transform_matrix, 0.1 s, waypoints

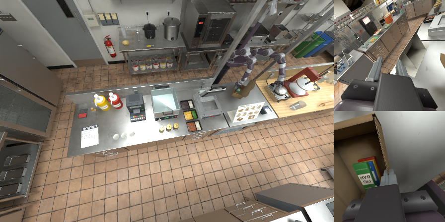R 406 -69 66, 2 0 -100, -65 -76 -1, 3. L 722 171 395, 70 -67 -25, -65 -45 -62, 40. Base. Camera 1306 -1551 1540, -41 14 -90, 21 98 6
right matrix: 0.762 -0.648 0.020 0.406 -0.648 -0.762 -0.003 -0.069 0.017 -0.011 -1.000 0.066; gripper: 0.003
left matrix: -0.300 -0.646 0.702 0.722 -0.599 -0.446 -0.666 0.171 0.743 -0.620 -0.253 0.395; gripper: 0.040
base: 0.000 0.000 0.000

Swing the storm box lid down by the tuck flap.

right matrix: 0.278 -0.961 0.005 0.412 -0.961 -0.277 0.008 -0.027 -0.006 -0.007 -1.000 0.062; gripper: 0.000
left matrix: -0.253 -0.867 0.429 0.673 -0.506 -0.259 -0.823 0.143 0.825 -0.425 -0.374 0.368
base: 0.000 -0.001 0.000
